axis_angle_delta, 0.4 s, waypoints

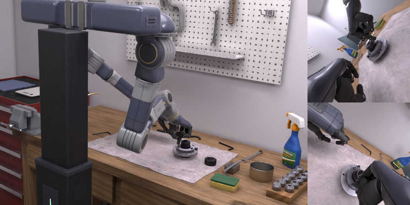R 445 -87 73, 0 0 -100, 96 -28 0, 0, tips 21 44 80, 17 48 125, 6 43 74, -10 40 66, -22 39 60. L 570 21 58, 31 -41 -86, 9 91 -41, 8, tips 17 -31 106, 18 -64 107, 7 -44 74, -10 -40 66, -21 -39 59. Base. Camera -932 -956 677, 78 57 -26, 60 -80 4

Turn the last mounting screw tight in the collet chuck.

right position: 0.4 -0.2 0.0; rotation: 0.01 0.00 1.00 45.6; thumb: 0.0 0.0 0.0; index: 0.0 -0.1 0.0; middle: 0.0 0.0 0.0; ring: 0.0 0.0 0.0; little: 0.0 0.0 0.0
left position: 0.2 0.0 -0.2; rotation: 0.02 1.00 -0.06 0.1; gripper: 0.8; thumb: 0.0 0.0 0.0; index: 0.0 0.0 0.0; middle: 0.0 0.0 0.0; ring: 0.0 0.0 0.0; little: 0.0 0.0 0.0
base: 0.0 0.0 0.0
